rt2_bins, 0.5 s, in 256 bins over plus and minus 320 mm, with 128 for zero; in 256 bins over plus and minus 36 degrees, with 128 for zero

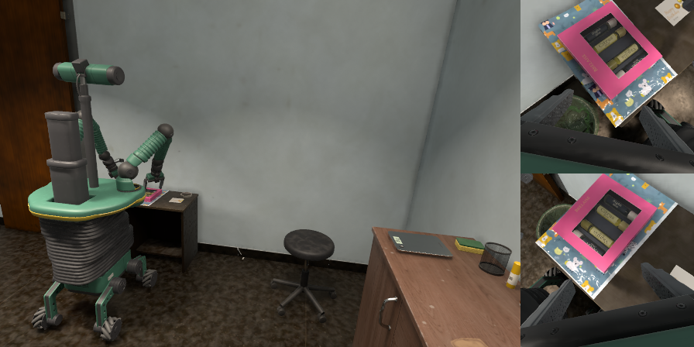R 464 -135 636, 27 32 -91, 79 -62 1, 110. L 467 81 635, 27 -33 -90, -79 -61 -1, 110. Base. Camera -1497 -1128 1453, 95 11 -30, 13 -99 6

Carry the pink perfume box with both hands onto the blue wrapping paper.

0 124 123 148 128 128 128 0 124 133 148 128 128 128 0 128 128 128
